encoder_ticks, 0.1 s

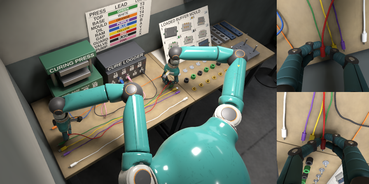R joints 122 85 -86 111 101 -85 30, 495 -279 64, 1 -3 -100, 93 37 0, 5, tips 0 -11 145, 12 11 146, -12 12 147. L joints 144 -3 117 107 75 78 88, 495 358 64, 0 6 -100, -92 38 2, 6, tips 0 12 145, 12 -10 146, -12 -12 146. Torso joints 343. Base. Camera -78 385 1025, 50 -38 -78, -56 -83 5
3435,3017,1069,3307,3199,1079,2390,5,0,-11,145,12,11,146,-12,12,147,3689,2016,3382,3261,2904,2938,3048,6,0,12,145,12,-10,146,-12,-12,146,343,0,0,2048

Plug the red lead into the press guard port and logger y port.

3441,2967,1079,3258,3201,1067,2286,0,0,11,133,12,-6,139,-12,-8,138,3706,1997,3398,3225,2895,2942,3007,0,0,-2,138,12,0,141,-12,1,141,343,0,0,2048
